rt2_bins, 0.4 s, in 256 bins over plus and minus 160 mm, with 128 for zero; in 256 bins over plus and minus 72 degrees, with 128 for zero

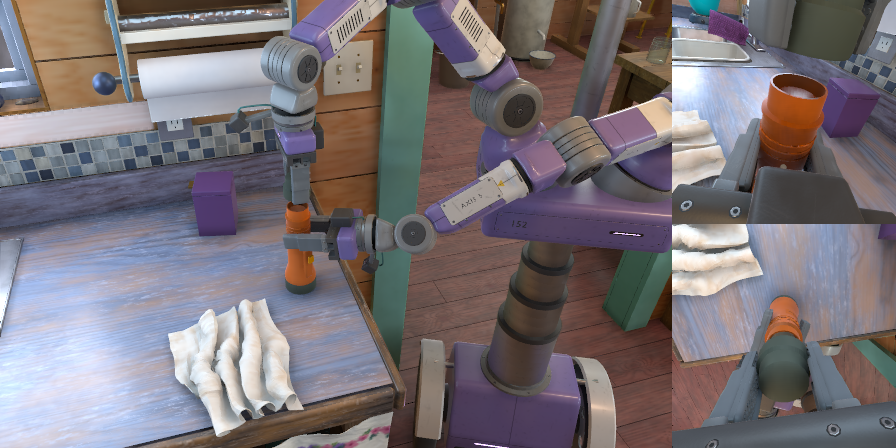R 328 -541 1137, 0 0 -100, -90 -43 0, 45. L 328 -549 1039, -6 -99 -14, -100 6 0, 43. Camera 1142 -346 1676, -79 -12 -59, -16 99 0

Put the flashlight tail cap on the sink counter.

0 162 154 127 128 128 106 161 128 128 130 128 129 128 165
